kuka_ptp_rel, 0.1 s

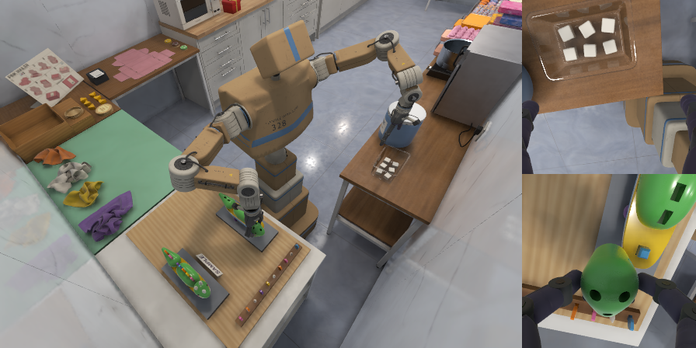R joints 117 65 -121 120 -79 5 32, 314 -410 965, 1 -1 -100, -34 94 -1, 44, tips 0 -30 146, 0 31 146. L joints 123 38 -126 88 -76 26 -135, 431 358 1042, 0 0 -100, 0 -100 0, 126, tips 0 75 146, 0 -74 147. Torso joints 543. Base. Camera 713 -653 1915, -49 37 -79, 67 74 -7

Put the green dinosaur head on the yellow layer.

R: PTP_REL {A1 1.47, A2 -0.86, A3 -1.62, A4 2.45, A5 1.20, A6 0.08, A7 5.17}
R: GRIP(29.5)
L: PTP_REL {A1 -0.12, A2 0.00, A3 -0.01, A4 -0.01, A5 0.09, A6 -0.08, A7 0.03}
